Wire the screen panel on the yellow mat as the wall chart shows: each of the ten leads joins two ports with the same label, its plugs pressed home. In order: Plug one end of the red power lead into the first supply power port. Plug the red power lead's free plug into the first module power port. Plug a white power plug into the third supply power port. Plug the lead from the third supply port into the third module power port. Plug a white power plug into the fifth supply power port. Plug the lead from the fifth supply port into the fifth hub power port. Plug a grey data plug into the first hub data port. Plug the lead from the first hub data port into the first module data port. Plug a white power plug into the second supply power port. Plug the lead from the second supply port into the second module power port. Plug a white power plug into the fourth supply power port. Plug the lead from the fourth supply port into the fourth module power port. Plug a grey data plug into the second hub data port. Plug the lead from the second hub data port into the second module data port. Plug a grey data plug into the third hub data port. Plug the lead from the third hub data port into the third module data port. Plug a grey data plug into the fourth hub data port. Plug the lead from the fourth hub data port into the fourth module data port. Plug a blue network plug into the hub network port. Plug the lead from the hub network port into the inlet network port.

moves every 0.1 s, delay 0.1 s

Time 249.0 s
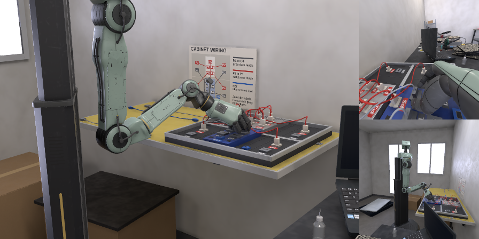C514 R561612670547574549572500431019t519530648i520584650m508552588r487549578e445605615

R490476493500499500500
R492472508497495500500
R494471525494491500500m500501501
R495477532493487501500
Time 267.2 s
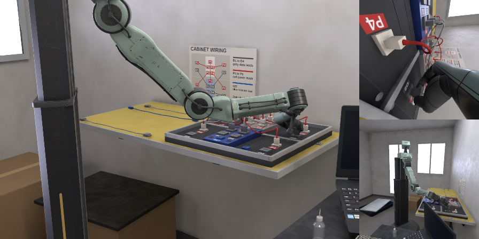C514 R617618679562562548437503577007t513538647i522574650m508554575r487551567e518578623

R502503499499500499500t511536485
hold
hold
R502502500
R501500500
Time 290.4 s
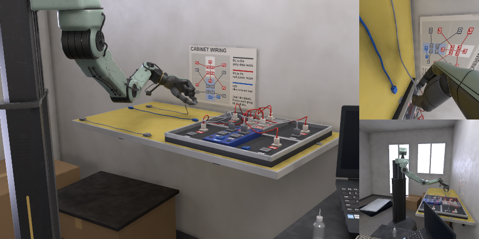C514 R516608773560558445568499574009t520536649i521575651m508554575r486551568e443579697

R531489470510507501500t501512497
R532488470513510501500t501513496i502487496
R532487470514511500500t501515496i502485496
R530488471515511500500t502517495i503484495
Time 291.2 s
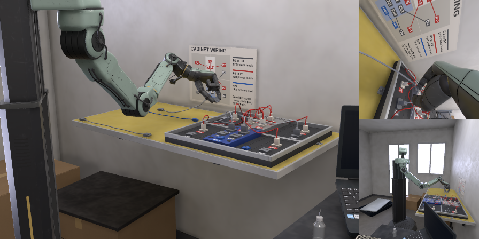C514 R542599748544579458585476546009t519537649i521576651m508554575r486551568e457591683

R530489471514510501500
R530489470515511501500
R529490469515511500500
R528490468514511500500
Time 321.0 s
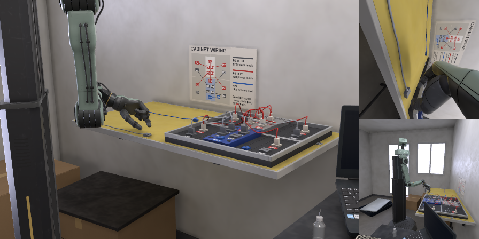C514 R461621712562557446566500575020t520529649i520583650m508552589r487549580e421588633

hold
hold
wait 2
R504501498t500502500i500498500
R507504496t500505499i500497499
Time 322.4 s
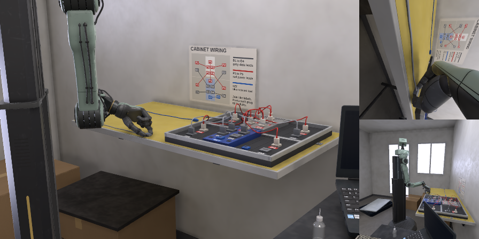C514 R464628710561557446566500575013t519533649i520578650m508552589r487548579e422588632

Rt501499500i499505501
hold
Rt501502500i500503501
R501502500t500505500i500498500
Ri500496500
Rt500505500
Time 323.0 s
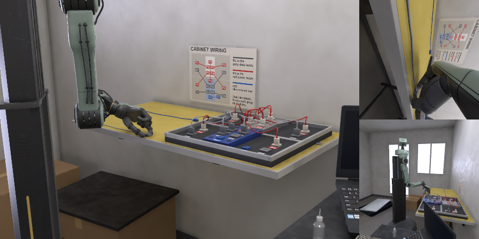C514 R464628710562557446566499575015t519532649i520579650m508552590r487549580e422588632

Rt501504500i501496500
Rt501504500i501495500
Rt501503499i501496499m500500499
Rt501509497i502489497m500500497r500500497
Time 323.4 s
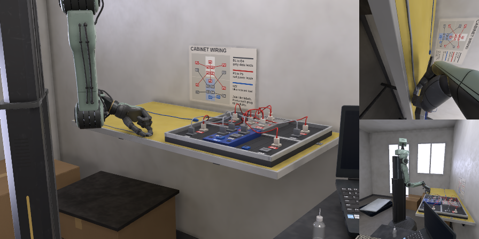C514 R464628710562557446566499575010t519536649i520577651m508552590r487549580e422588632

Rt502515495i503483494m500499496r500500496
Rt502515495i503482494m500500496
R500501499t501515496i503482494m500500496r500500497
R500497499t501514496m500500496r500500497
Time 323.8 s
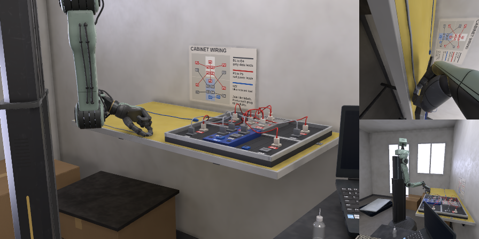C514 R464628710562557446566499575007t520538648i521577650m508552585r487549576e422588632

R500490498m500500496r500500497
R504480497501501500500t501513497i502485496m500500496r500500497
R510475494503502500500t501507499i502490498m500500496r500501497
R519476489507504499500t501506499i501492499m500500496r500501497
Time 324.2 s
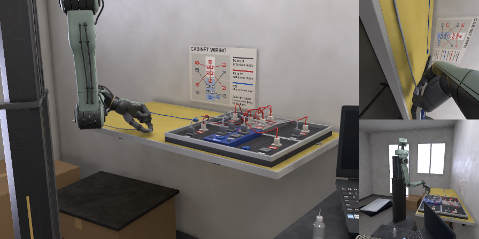C514 R465622709561558446567499574008t519537648i521576650m508552580r487549572e422589631

R526479485512506497500t501509498i501491498m500501497r500501497
R526483484515507496500t501511497i501490497r500501497
R524487485515507497500t501513496i502488496m500502499
R523489487516507497500t501515496i502486496m500501499r500502499
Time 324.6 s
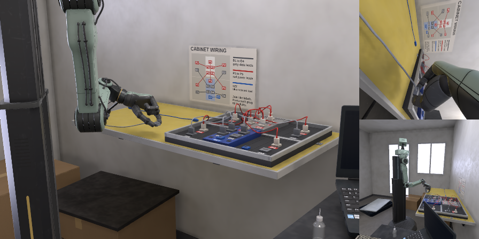C514 R476614703558566453573483566009t519536649i521575650m508553577r487550568e424590624

R522490487516508497500t502516495i503484495
R522490486516508497500t502517495
R523490485516507498500
R524490484516507498500i502483494
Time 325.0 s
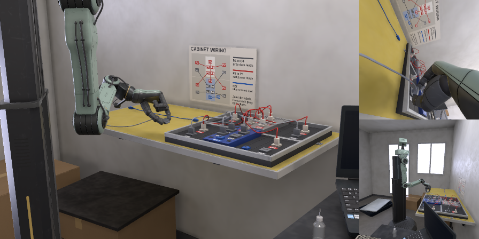C514 R486610698555575464579466551008t519537648i522575650m509554576r487552568e425590616

R524490485516507498500
R525491485516507499500
R525491485516507499500
R525491484517507499500
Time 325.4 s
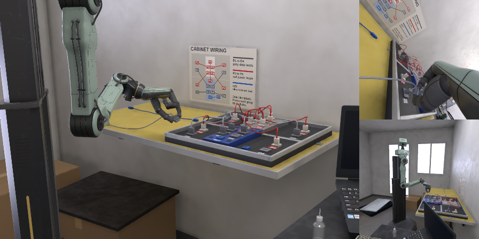C514 R497606692552582478584455531008t519537648i521575650m509554576r487552568e424590610

R526490483517507500500
R527490483516507501500
R527491483516507501500
R527491483516508501500
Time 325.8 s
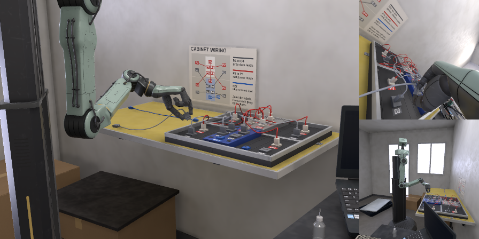C514 R508602685549587494587451510008t519537648i521575650m509554576r487552568e421590605

R528491483516508501500
R529491482516508502500
R529491481516508502500
R530491481515508503500
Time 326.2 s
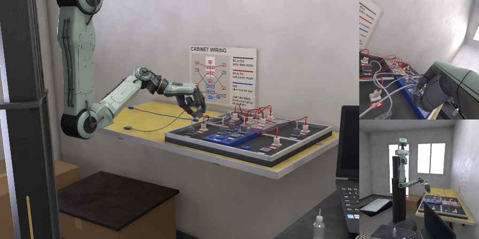C514 R521598678546588510588455487008t519537648i521575650m509554576r487552568e419589606

R531491482515508504500
R532491482515509504500
R532492481515510504500
R532493480514510505500
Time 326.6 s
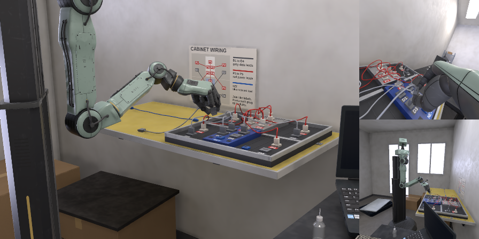C514 R535594670543587525588466467008t519537648i521575650m509554576r487552568e421590611

R533493479513510505500
R534494479513510506500
R532498479513511507500
R521510483511512507500
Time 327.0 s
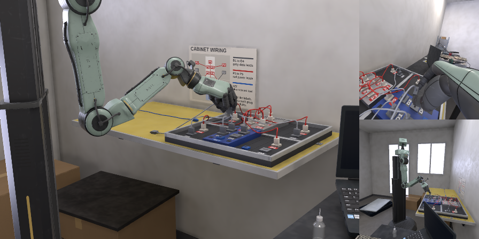C514 R547592663540584536585481450008t519537648i521575650m509554576r487552568e430590617

R508524489510511506500
R500533496507508504500
R498534502504505503500t503514496i502487496
R500527504502503502500t503516495i502485495
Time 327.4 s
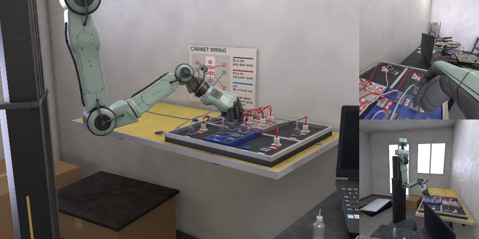C514 R553603658538582543577499436008t519537648i521575650m509554576r487552568e433590618

R502518503t503514496i502486496
R501510502t502512497i502488497
R500504501t501506498i501493498r500500499
R500501500
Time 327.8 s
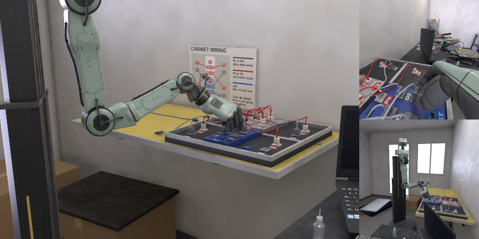C514 R553610659538582544575501434009t520537648i521576650m509554576r487552568e431590617

hold
hold
R500500500
hold
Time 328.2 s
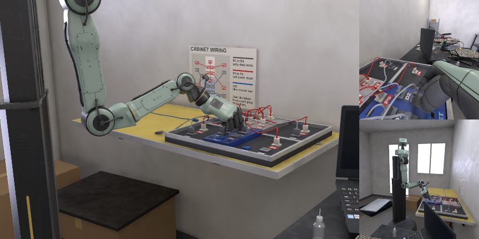C514 R553610659538582544575500434010t520536648i521575650m509554576r487552567e431590617

hold
R499503500500502499500
R499506500501504498500
R499505500501503498500
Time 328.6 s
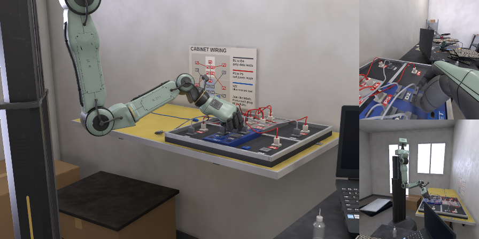C514 R553611659539581543574500433010t520536648i521575650m509554576r487552567e431590617

R499503500
R500503500
R500503500
R500503500
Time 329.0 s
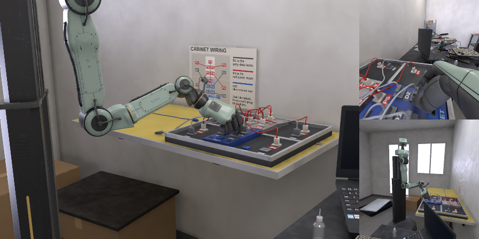C514 R553612659541580543573499431010t520536648i521575650m509554576r487552567e430590617

R500504501
Rt500508498
Rt500510498i501491498r500500501
Rt501512497i502489497
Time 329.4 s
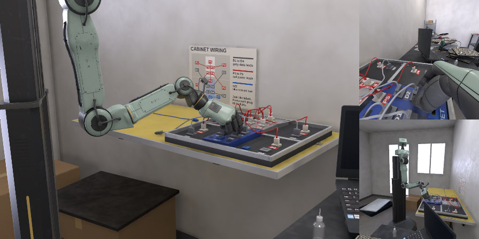C514 R553613659541580543573499431009t520536648i521576650m509554576r487552567e430590617

Rt501513497i502487496
Rt501515496i503485495
Rt501516496i502483495
hold
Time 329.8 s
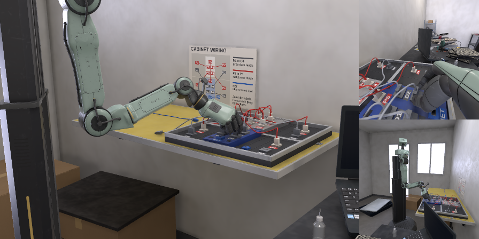C514 R553613659541580543573499431009t520537648i521575650m509554576r487552568e430590616

Ri502484495
Rt501521494i503480493
R501502500t503533487i506468486m500500501r500499501
Rt504538484i507463483r500499500
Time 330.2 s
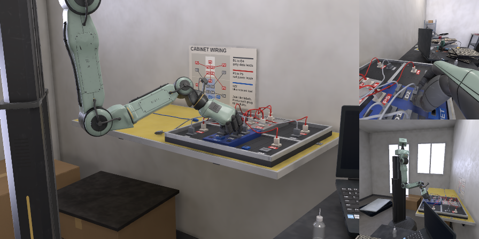C514 R553613659541580543573499431008t520537648i521575650m509554576r487552568e430590616

R500503500501500499500t504539483i507462482
R500503500502500499500
R500505500m500500499
R501507501
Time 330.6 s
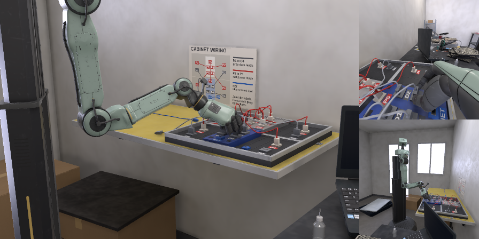C514 R553613659542579544573500431007t519538648i522575650m509554577r487551568e429590616

R501509501500500500500
R501511501
hold
R502510500
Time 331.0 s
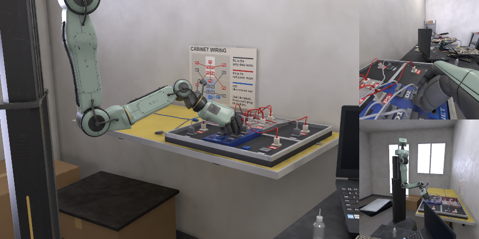C514 R553614659543578545573499431007t519538648i522575650m509554576r487551568e428590616

R502507501
hold
R501505501
R501503500
R501502500
